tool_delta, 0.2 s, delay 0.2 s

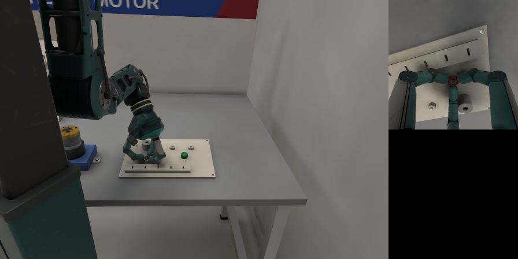R -119 474 648, 0 100 0, -73 0 68, 20, tips 0 -19 136, 16 9 136, -15 9 136. Base. Camera 485, 2 49 87, 100 -4 0

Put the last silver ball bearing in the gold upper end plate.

R503511453499498482485t500502499i497498498m503498498 B500500500
